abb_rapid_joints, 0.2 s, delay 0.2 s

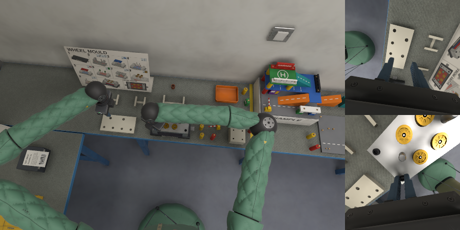R joints 93 22 -86 110 94 -94 -58, 645 86 99, 0 0 -100, -55 -83 0, 11. L joints 129 54 -123 112 -70 82 134, 710 309 171, 0 -1 -100, 99 -10 0, 42. Torso joints 496. Base. Camera 280 -7 1248, 35 0 -94, 0 -100 0
T_ROB_R: MoveAbsJ [92.8,22.2,-85.5,110.4,93.9,-94.1,-58.1], vmax, fine, tool0;
T_ROB_R: g_MoveTo 10.7;
T_ROB_L: MoveAbsJ [128.7,54.1,-123.3,111.5,-70.2,81.6,133.6], vmax, fine, tool0;
T_ROB_L: g_MoveTo 41.7;
Set_torso [496.1];
Set_base [0.0,0.0,0.0];

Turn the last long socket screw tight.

T_ROB_R: MoveAbsJ [93.7,22.3,-86.6,110.4,94.5,-93.2,-5.6], vmax, fine, tool0;
T_ROB_R: g_MoveTo 0.0;
T_ROB_L: MoveAbsJ [128.6,54.1,-123.4,111.6,-70.3,81.5,133.6], vmax, fine, tool0;
Set_torso [498.0];
